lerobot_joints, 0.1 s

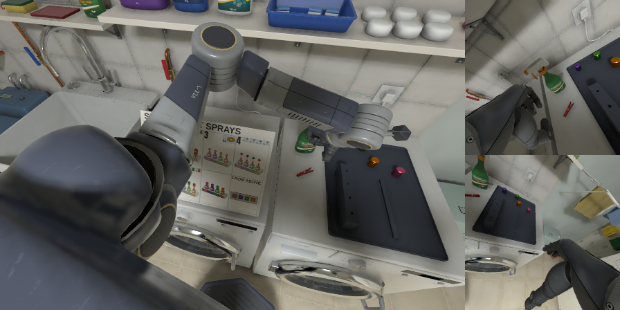R joints 95 49 -58 131 62 -101 11, 344 -343 254, 0 0 -100, 100 0 0, 96, tips 15 -12 123, 21 106 124, 4 106 125, -13 107 122, -28 104 102. L joints 15 98 -104 86 64 -89 110, 551 82 209, 0 1 -100, -81 -59 0, 13, tips 18 -27 107, 17 -66 107, 7 -43 74, -10 -40 66, -21 -39 60. Torso joints 671. Base. Head 39 52. Camera 92 45 675, 48 39 -79, 63 -78 0
{"right_j1.pos": 95.5, "right_j2.pos": 49.3, "right_j3.pos": -57.6, "right_j4.pos": 131.5, "right_j5.pos": 61.7, "right_j6.pos": -101.3, "right_j7.pos": 10.6, "right_grip.pos": 100, "right_thumb_x.pos": 15.0, "right_thumb_y.pos": -12.1, "right_thumb_z.pos": 123.1, "right_index_x.pos": 21.1, "right_index_y.pos": 105.7, "right_index_z.pos": 124.2, "right_middle_x.pos": 4.0, "right_middle_y.pos": 106.3, "right_middle_z.pos": 125.3, "right_ring_x.pos": -12.5, "right_ring_y.pos": 106.7, "right_ring_z.pos": 121.6, "right_little_x.pos": -28.1, "right_little_y.pos": 104.4, "right_little_z.pos": 102.2, "left_j1.pos": 15.2, "left_j2.pos": 98.1, "left_j3.pos": -103.9, "left_j4.pos": 86.2, "left_j5.pos": 63.5, "left_j6.pos": -88.5, "left_j7.pos": 109.6, "left_grip.pos": 13, "left_thumb_x.pos": 17.6, "left_thumb_y.pos": -27.1, "left_thumb_z.pos": 106.7, "left_index_x.pos": 17.5, "left_index_y.pos": -66.4, "left_index_z.pos": 107.3, "left_middle_x.pos": 6.6, "left_middle_y.pos": -43.4, "left_middle_z.pos": 74.0, "left_ring_x.pos": -9.6, "left_ring_y.pos": -40.3, "left_ring_z.pos": 66.1, "left_little_x.pos": -21.1, "left_little_y.pos": -38.9, "left_little_z.pos": 59.6, "t1.pos": 671.0, "forward.pos": 0.0, "left.pos": 0.0, "turn_left.pos": 0.0, "pan.pos": 39.0, "tilt.pos": 51.9}

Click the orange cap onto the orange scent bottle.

{"right_j1.pos": 95.5, "right_j2.pos": 49.2, "right_j3.pos": -57.7, "right_j4.pos": 131.5, "right_j5.pos": 61.7, "right_j6.pos": -101.2, "right_j7.pos": 10.6, "right_grip.pos": 100, "right_thumb_x.pos": 14.9, "right_thumb_y.pos": -12.0, "right_thumb_z.pos": 123.1, "right_index_x.pos": 21.1, "right_index_y.pos": 105.6, "right_index_z.pos": 124.3, "right_middle_x.pos": 3.9, "right_middle_y.pos": 106.3, "right_middle_z.pos": 125.3, "right_ring_x.pos": -12.6, "right_ring_y.pos": 106.7, "right_ring_z.pos": 121.6, "right_little_x.pos": -28.2, "right_little_y.pos": 104.3, "right_little_z.pos": 102.2, "left_j1.pos": 13.9, "left_j2.pos": 98.1, "left_j3.pos": -103.7, "left_j4.pos": 86.0, "left_j5.pos": 63.5, "left_j6.pos": -88.5, "left_j7.pos": 109.9, "left_grip.pos": 13, "left_thumb_x.pos": 18.2, "left_thumb_y.pos": -27.1, "left_thumb_z.pos": 106.2, "left_index_x.pos": 17.5, "left_index_y.pos": -66.4, "left_index_z.pos": 107.2, "left_middle_x.pos": 6.6, "left_middle_y.pos": -43.5, "left_middle_z.pos": 74.2, "left_ring_x.pos": -9.7, "left_ring_y.pos": -40.4, "left_ring_z.pos": 65.6, "left_little_x.pos": -20.8, "left_little_y.pos": -38.8, "left_little_z.pos": 59.6, "t1.pos": 671.2, "forward.pos": -0.1, "left.pos": 0.1, "turn_left.pos": 0.0, "pan.pos": 39.0, "tilt.pos": 51.9}
